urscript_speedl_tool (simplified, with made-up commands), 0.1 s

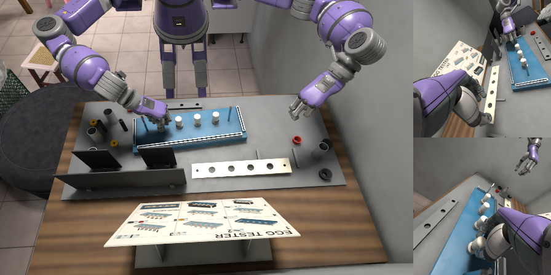R -165 693 461, -2 100 0, 100 2 -1, 17, tips 15 30 124, 24 62 126, 6 62 125, -10 40 60. L 294 563 416, 0 100 0, 82 0 57, 34, tips 15 -22 125, 23 -72 126, 6 -71 125, -10 -40 66. Base. Camera 797, 1 87 49, 100 -1 0

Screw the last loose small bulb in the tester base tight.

right: speedl(in_tool([0.000, 0.000, 0.000, 0.01, 0.02, 1.60]), a=5)
right: rq_move(248)
right: set_thumb([0.000, 0.000, 0.000])
right: set_index([0.000, 0.000, 0.000])
right: set_middle([0.000, 0.000, 0.000])
right: set_ring([0.000, 0.009, -0.019])
left: speedl(in_tool([0.000, 0.000, 0.000, 0.00, 0.00, 0.00]), a=5)
left: rq_move(165)
left: set_thumb([0.000, 0.000, 0.000])
left: set_index([0.000, 0.000, 0.000])
left: set_middle([0.000, 0.000, 0.000])
left: set_ring([0.000, 0.000, 0.000])
set_base([0.000, 0.000, 0.00])
